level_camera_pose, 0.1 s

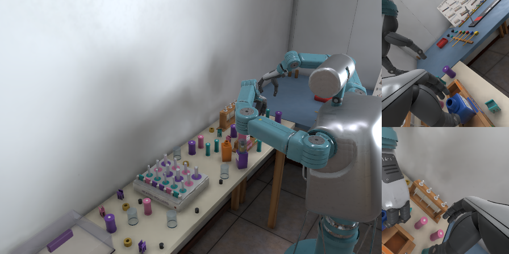R 391 787 1695, 0 100 -1, -80 0 60, 63, tips 15 8 124, 21 86 126, 4 86 125. L 332 861 1579, -1 100 1, -60 1 -80, 45, tips 15 -16 125, 21 -76 126, 4 -76 126. Base. Camera 1784, -1 50 86, 100 2 0
R598697674500600499420500560063t500500500i500500500m500500500 L583715645499600501440501420045t500500500i500500500m500500500 B500500500

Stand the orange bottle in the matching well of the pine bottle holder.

R592698667500600499417500557063 L578709636499600501440501420054t500504500i500495500m500496500
